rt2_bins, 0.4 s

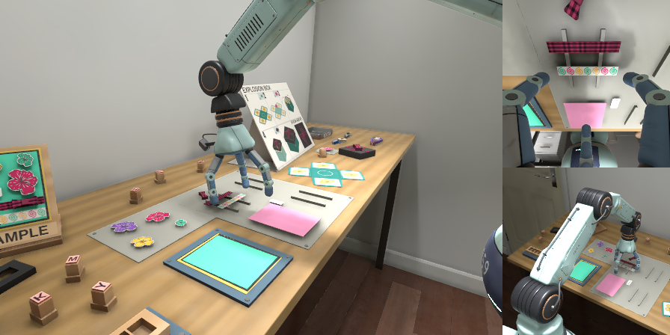R 527 -86 43, -24 5 -97, -62 -77 12, 121, tips 0 -69 147, 59 34 147, -59 34 147. Base. Camera 247 502 308, 38 -87 -31, -91 -41 2

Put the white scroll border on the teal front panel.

0 128 127 112 127 128 129 37 128 128 128 128 128 128 128 128 128 128 128 128
